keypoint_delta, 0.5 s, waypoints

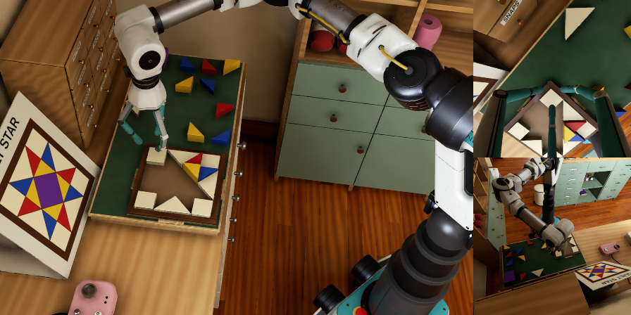R -141 1081 887, 1 100 0, 99 -1 13, 44, tips 0 -28 199, 25 14 200, -24 14 200. Base. Camera 1165, 5 79 61, 100 -6 0

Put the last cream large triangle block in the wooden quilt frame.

R450501630521499561479499438t500500500i499499500m501500500 B500500500
